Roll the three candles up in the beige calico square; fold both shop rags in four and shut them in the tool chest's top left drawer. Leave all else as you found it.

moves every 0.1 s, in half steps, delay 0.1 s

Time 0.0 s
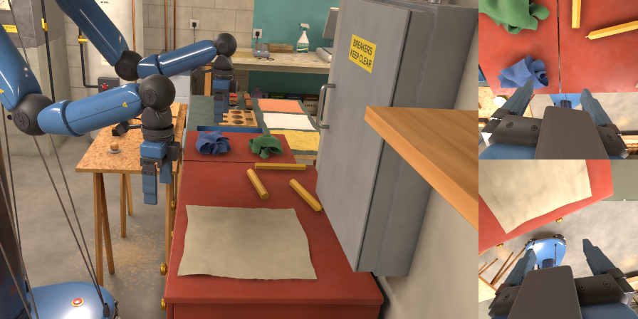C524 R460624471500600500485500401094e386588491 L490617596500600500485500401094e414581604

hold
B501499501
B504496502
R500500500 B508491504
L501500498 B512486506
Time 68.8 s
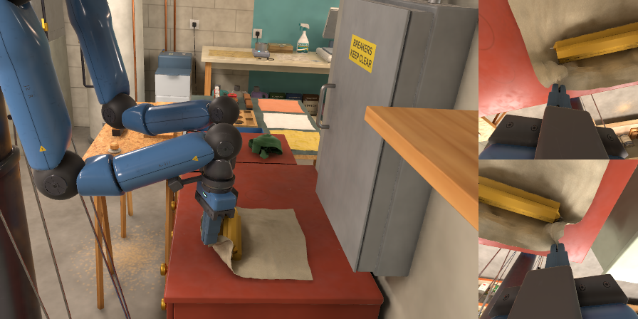C524 R491641451491600499550504413002e419600440 L489641502491600499460495408002e423597535

R518496503502470500500 L520494500496530500500
R518498503502470500500 L520496500496530500500
R520500500502468500500 L518500501498532500500
R520502502504468500500 L518502501498532498500
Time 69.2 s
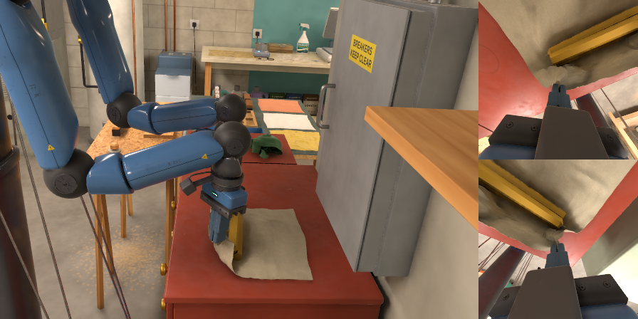C524 R496640452491600499569505428002e423599441 L494640502491600499440493421002e427596534

R520502502504468500500 L518500499498532498500
R518502501502468500500 L518500499498532500500
R520500500502470500500 L518502501496532500500
R520502502502470500500 L518500501496530500500
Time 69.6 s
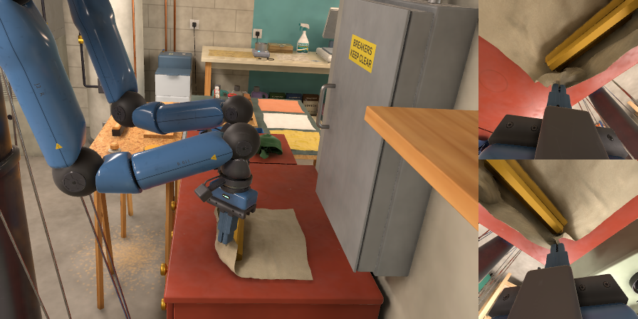C524 R500640452491600499585507447002e428598442 L498640502491600499422492438002e430594533

R516502503502472500500 L516500501498526500500
R514500503502476500500 L516500499498524498500
R510500501502484500500 L510500499498518498500
R504500500502490500500 L504500500500510500500
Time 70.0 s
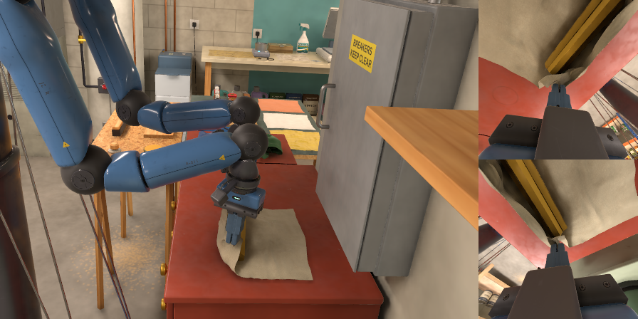C524 R504641452491600499594508467002e431597442 L502641502491600499410491456002e434593532

R502500500 L502500500500504500500
hold
hold
R502500500500498500500 L500500500500502500500
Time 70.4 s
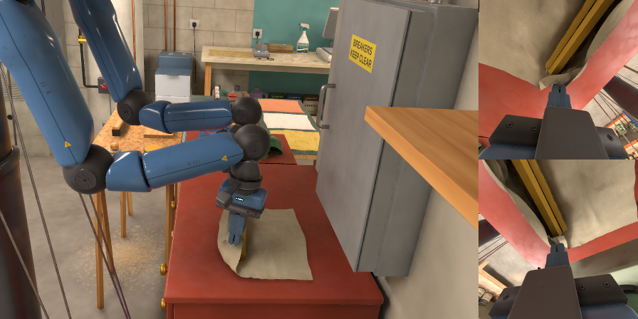C524 R505641452491600500595508471002e432597442 L502641502491600499409491461002e434593532

R504500500500496500500 L504502502500504502500
R508502499500494502500 L508502501498506502500
R512504499500490504500 L512504501498508502500
R516504501500488504500 L514506501498512502500
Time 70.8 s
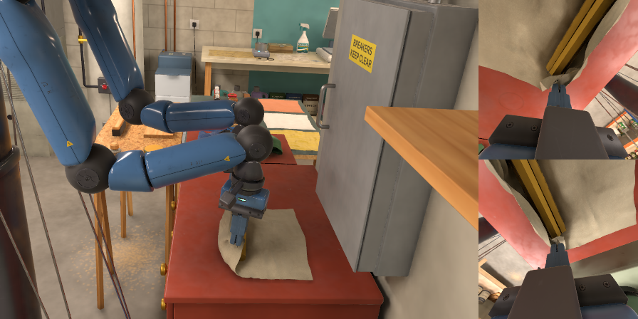C524 R506641452490600499596509475002e433596442 L503641502490599499407490464002e436592532

R516506501500488504500 L516506503498514504500
R518506501502486504500 L516506503498514504500
R516506499502486504500 L516506503498514502500
R516508499500486504500 L514508503498514502500
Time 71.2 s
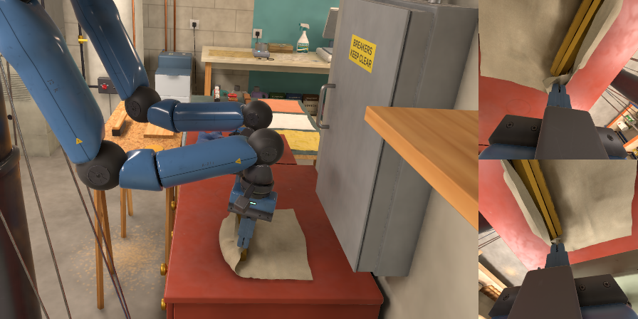C524 R510643452487599499598513486002e439594443 L507643503487599499404487475002e441590531

R514510499500488504500 L514510501498512504500
R512512501502488502500 L512512501498512504500
R512514499502486502500 L512514501498514502500
R510514499502488502500 L510514501498512502500
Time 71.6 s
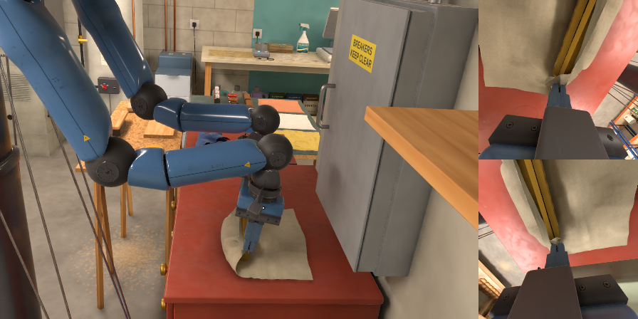C524 R513645452485599499599515495002e442593443 L510645503484599499403484484002e444588530

R510512499500490502500 L508512503498510502500
R506510500500492502500 L506512504500508500500
R504506500
L500512502
